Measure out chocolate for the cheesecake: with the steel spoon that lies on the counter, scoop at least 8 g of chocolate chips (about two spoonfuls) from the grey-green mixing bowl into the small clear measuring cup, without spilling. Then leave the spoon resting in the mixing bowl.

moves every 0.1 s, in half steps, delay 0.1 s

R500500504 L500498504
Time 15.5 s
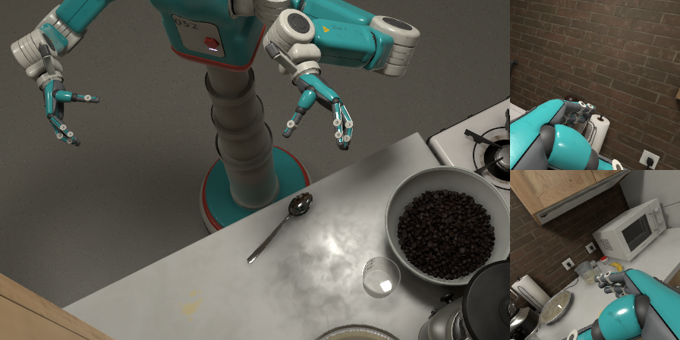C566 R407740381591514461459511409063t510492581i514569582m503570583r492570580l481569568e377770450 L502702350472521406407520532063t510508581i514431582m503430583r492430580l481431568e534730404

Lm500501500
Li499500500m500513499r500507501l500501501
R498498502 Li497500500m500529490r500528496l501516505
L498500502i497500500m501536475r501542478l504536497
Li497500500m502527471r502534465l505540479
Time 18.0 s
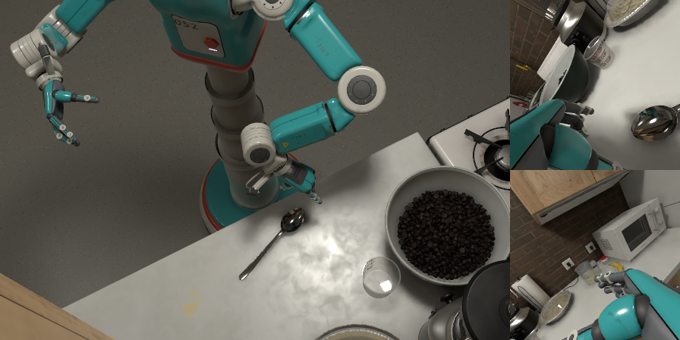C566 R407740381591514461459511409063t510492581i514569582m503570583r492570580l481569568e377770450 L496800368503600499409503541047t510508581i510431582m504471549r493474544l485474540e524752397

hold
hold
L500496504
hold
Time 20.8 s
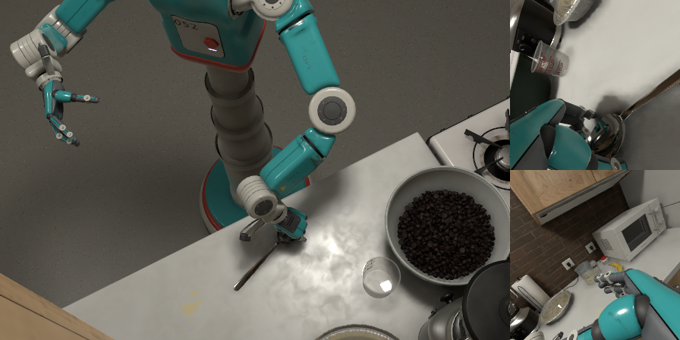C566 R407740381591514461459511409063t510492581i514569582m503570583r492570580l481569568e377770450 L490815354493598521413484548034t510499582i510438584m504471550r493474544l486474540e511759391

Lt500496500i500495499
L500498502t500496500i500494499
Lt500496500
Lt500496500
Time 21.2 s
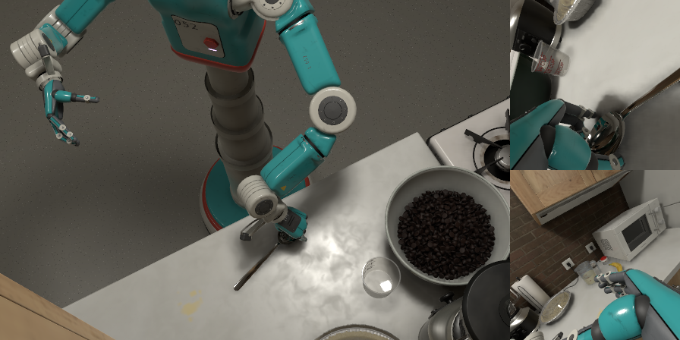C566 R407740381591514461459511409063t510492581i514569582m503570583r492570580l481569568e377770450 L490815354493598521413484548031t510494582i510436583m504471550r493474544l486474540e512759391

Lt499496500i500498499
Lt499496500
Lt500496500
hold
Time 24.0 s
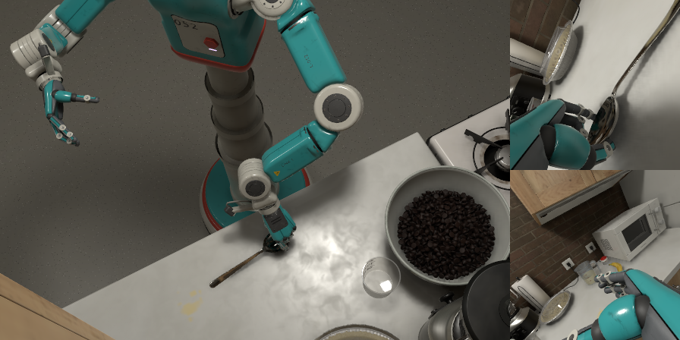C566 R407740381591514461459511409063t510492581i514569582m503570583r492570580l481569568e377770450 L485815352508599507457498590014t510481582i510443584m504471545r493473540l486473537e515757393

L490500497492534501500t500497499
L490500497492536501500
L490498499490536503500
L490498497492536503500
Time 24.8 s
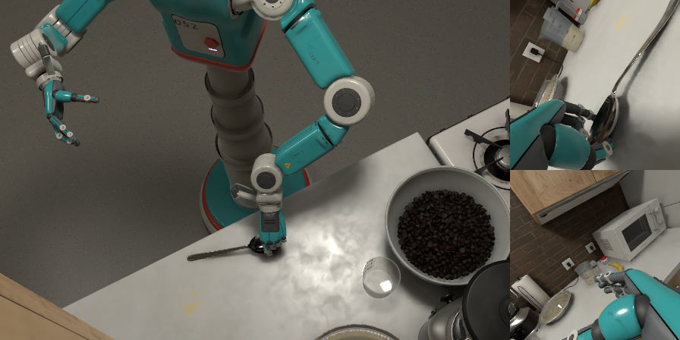C566 R407740381591514461459511409063t510492581i514569582m503570583r492570580l481569568e377770450 L480816349507599492507507599012t510480581i510445584m504471545r493473540l486473537e519755394

L490500495500536500500
L490498495500536500500
L490498495500536500500t500498499
L488500495500538500500
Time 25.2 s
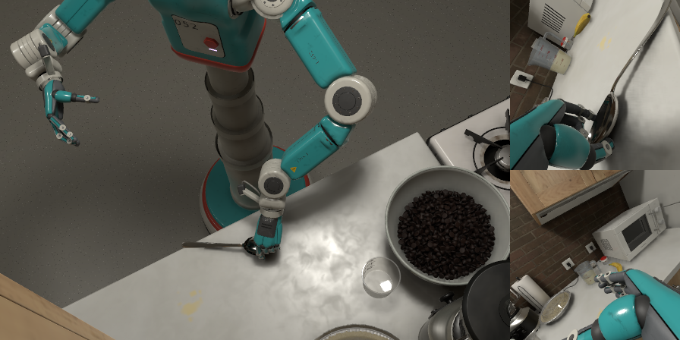C566 R407740381591514461459511409063t510492581i514569582m503570583r492570580l481569568e377770450 L478816347504599491533507594012t510480582i510445584m504471545r493473540l486473537e520754394

L488500495500538500500i501502499
L490500495500534500500
L494498496500520500500t500498500i500502500
L496498500500508500500t501496500i500503500
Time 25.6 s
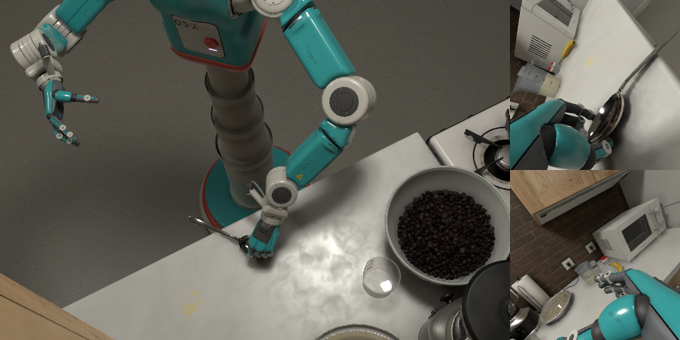C566 R407740381591514461459511409063t510492581i514569582m503570583r492570580l481569568e377770450 L475816346502599490556507582009t510478581i511446583m504471545r493473540l486473537e519752392

hold
Lt500501501i500504500m500500504r500501503l500501503
Lt499500501i499505500
Li499505500
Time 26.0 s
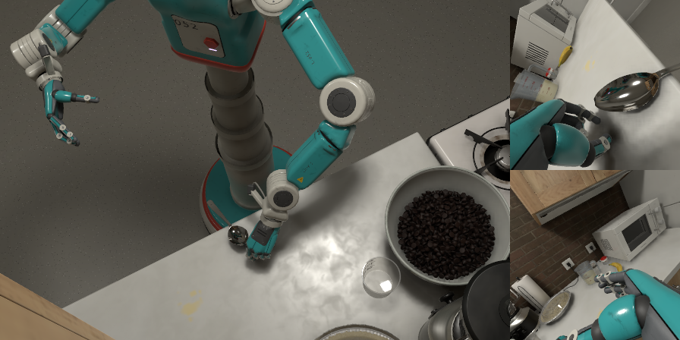C566 R407740381591514461459511409063t510492581i514569582m503570583r492570580l481569568e377770450 L475816345502599490559507580005t511475581i511450583m504471546r493473541l486474537e518751392

Lt500498501i500505500r500500501
Lt500497500i500506500
Lt500496500i500506500
Lt500495500i500506500
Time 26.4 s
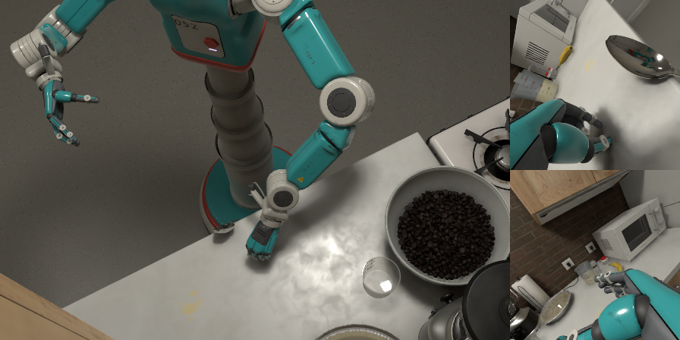C566 R407740381591514461459511409063t510492581i514569582m503570583r492570580l481569568e377770450 L475816345502600490559507580001t510475582i510456583m504471549r493473543l485474539e518751392

Li501506500
Li501506500
Li501506499
Lt500496498i501507498
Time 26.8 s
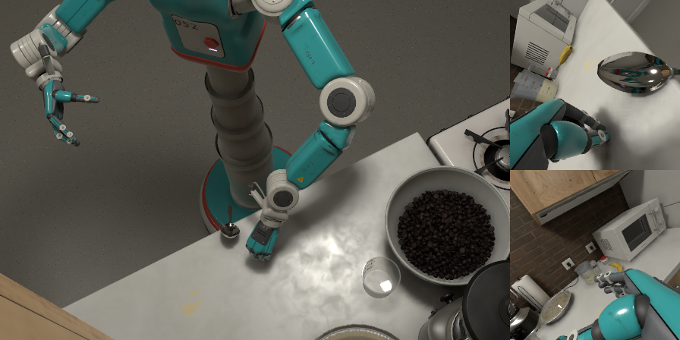C566 R407740381591514461459511409063t510492581i514569582m503570583r492570580l481569568e377770450 L475816345502600490559507580000t510471583i511462584m504471549r493473543l485474539e518751392

Li501506498m500500499r500500499l501500499
Lt501493498i501507498m500500498
Lt501493498i501507498r500500498l501500498
Lm500500498
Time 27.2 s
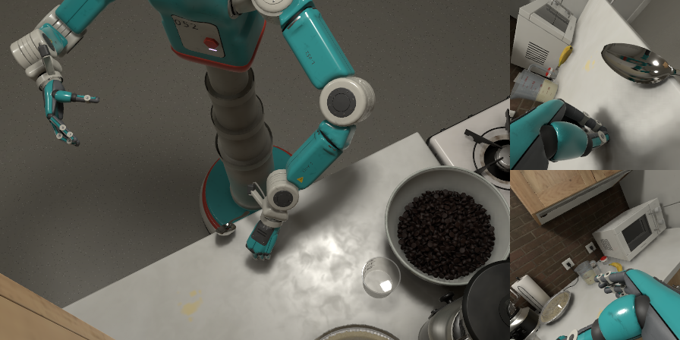C566 R407740381591514461459511409063t510492581i514569582m503570583r492570580l481569568e377770450 L475816345502600490559507580000t510471582i511465583m504471548r493473543l486474539e518751392

Lm500500498r500500498
Lr500499499l500499499
Lt501494498i501505498
hold
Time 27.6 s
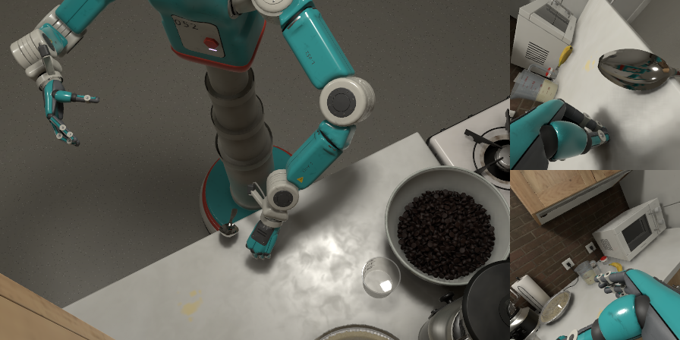C566 R407740381591514461459511409063t510492581i514569582m503570583r492570580l481569568e377770450 L475816345502600490559507580000t509471583i511466583m504471546r494473541l486474537e518751392

Lt501494498
Lt501494498i501503499
Lt501495498i500502499m500500501
Li500502499r500500501l500500501
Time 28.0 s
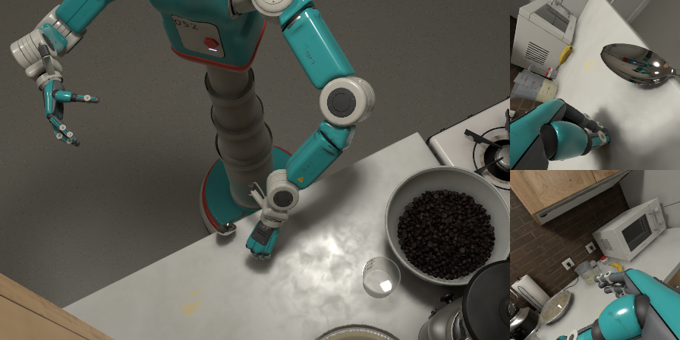C566 R407740381591514461459511409063t510492581i514569582m503570583r492570580l481569568e377770450 L475816345502600490559507580000t509472583i512467583m504471546r494473541l486473537e518751392

hold
hold
hold
hold
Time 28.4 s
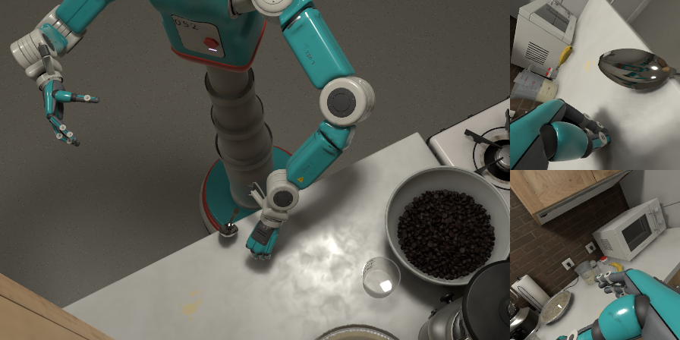C566 R407740381591514461459511409063t510492581i514569582m503570583r492570580l481569568e377770450 L475816345502600490559507580000t509473583i512467583m504471546r494473541l486473538e518751392

hold
hold
hold
hold
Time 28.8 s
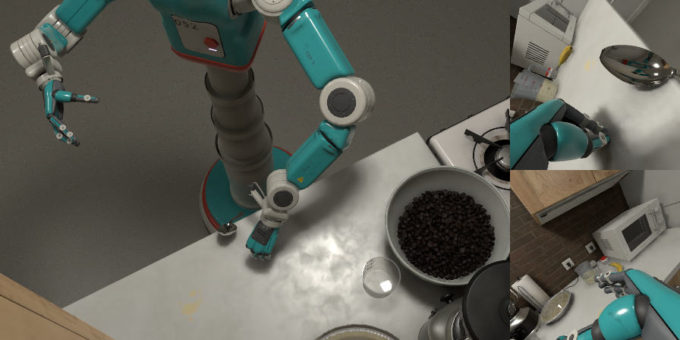C566 R407740381591514461459511409063t510492581i514569582m503570583r492570580l481569568e377770450 L475816345502600490559507580000t509473583i512467583m504471546r494473542l486473538e518751392

hold
Li501502499
Lt501494498
Lr500500499
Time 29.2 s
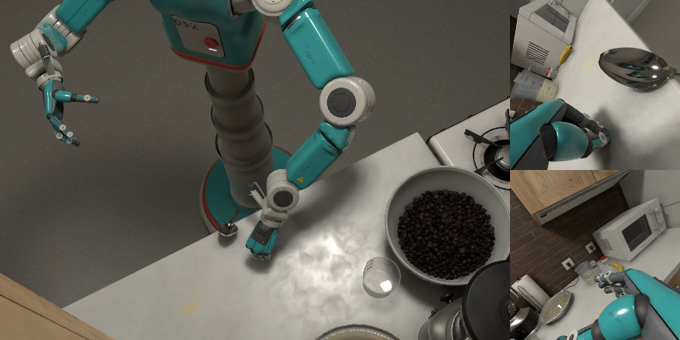C566 R407740381591514461459511409063t510492581i514569582m503570583r492570580l481569568e377770450 L475816345502600490559507580000t509473583i512467583m504471546r494473542l486473538e518751392

Lt500495498i500501499
Li500501499
Li500501499
Li500501499
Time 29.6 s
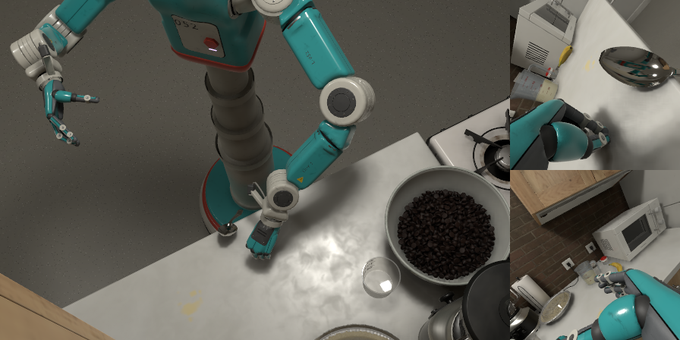C566 R407740381591514461459511409063t510492581i514569582m503570583r492570580l481569568e377770450 L475816345502600490559507580000t509473582i512467583m504471546r494473541l486473538e518751392

Lt501495498
hold
Li500502499l500500499
Lt501494498m500500499
